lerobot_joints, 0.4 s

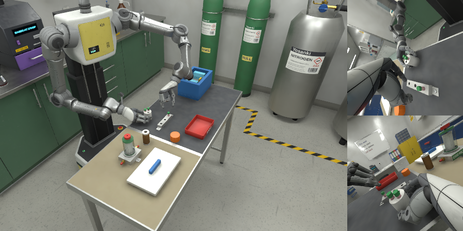R joints -12 7 -19 104 -155 23 -129, 499 5 29, 38 82 -42, 91 -42 0, 41, tips 14 20 134, 26 77 136, 7 77 136, -11 47 60. L joints 59 54 -83 88 -53 38 62, 587 103 96, 41 -26 -88, 53 85 0, 23, tips 14 -23 134, 17 -78 136, 7 -47 80, -11 -43 71. Torso joints 753. Base. Camera 1392 -815 937, -51 62 -60, 77 64 0
{"right_j1.pos": -11.9, "right_j2.pos": 6.9, "right_j3.pos": -19.0, "right_j4.pos": 104.3, "right_j5.pos": -155.2, "right_j6.pos": 22.5, "right_j7.pos": -128.8, "right_grip.pos": 39, "right_thumb_x.pos": 13.6, "right_thumb_y.pos": 20.0, "right_thumb_z.pos": 134.0, "right_index_x.pos": 25.9, "right_index_y.pos": 76.8, "right_index_z.pos": 135.6, "right_middle_x.pos": 6.7, "right_middle_y.pos": 77.3, "right_middle_z.pos": 135.6, "right_ring_x.pos": -11.2, "right_ring_y.pos": 46.9, "right_ring_z.pos": 60.1, "left_j1.pos": 58.5, "left_j2.pos": 54.0, "left_j3.pos": -83.2, "left_j4.pos": 87.6, "left_j5.pos": -52.6, "left_j6.pos": 37.5, "left_j7.pos": 62.3, "left_grip.pos": 22, "left_thumb_x.pos": 14.1, "left_thumb_y.pos": -23.5, "left_thumb_z.pos": 134.4, "left_index_x.pos": 16.6, "left_index_y.pos": -77.7, "left_index_z.pos": 135.5, "left_middle_x.pos": 6.8, "left_middle_y.pos": -47.1, "left_middle_z.pos": 79.9, "left_ring_x.pos": -10.9, "left_ring_y.pos": -43.4, "left_ring_z.pos": 71.3, "t1.pos": 753.2, "forward.pos": 0.0, "left.pos": 0.0, "turn_left.pos": 0.0}

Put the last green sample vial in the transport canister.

{"right_j1.pos": -11.9, "right_j2.pos": 7.0, "right_j3.pos": -19.0, "right_j4.pos": 104.2, "right_j5.pos": -155.1, "right_j6.pos": 22.3, "right_j7.pos": -128.8, "right_grip.pos": 25, "right_thumb_x.pos": 14.6, "right_thumb_y.pos": 58.0, "right_thumb_z.pos": 122.0, "right_index_x.pos": 23.8, "right_index_y.pos": 58.7, "right_index_z.pos": 130.6, "right_middle_x.pos": 5.8, "right_middle_y.pos": 60.1, "right_middle_z.pos": 130.2, "right_ring_x.pos": -11.2, "right_ring_y.pos": 47.0, "right_ring_z.pos": 60.2, "left_j1.pos": 57.2, "left_j2.pos": 53.2, "left_j3.pos": -83.5, "left_j4.pos": 86.6, "left_j5.pos": -53.2, "left_j6.pos": 35.5, "left_j7.pos": 62.2, "left_grip.pos": 22, "left_thumb_x.pos": 14.1, "left_thumb_y.pos": -23.4, "left_thumb_z.pos": 134.4, "left_index_x.pos": 16.4, "left_index_y.pos": -76.8, "left_index_z.pos": 135.4, "left_middle_x.pos": 6.9, "left_middle_y.pos": -47.1, "left_middle_z.pos": 79.9, "left_ring_x.pos": -10.7, "left_ring_y.pos": -43.4, "left_ring_z.pos": 70.7, "t1.pos": 753.2, "forward.pos": 0.0, "left.pos": 0.0, "turn_left.pos": 0.0}
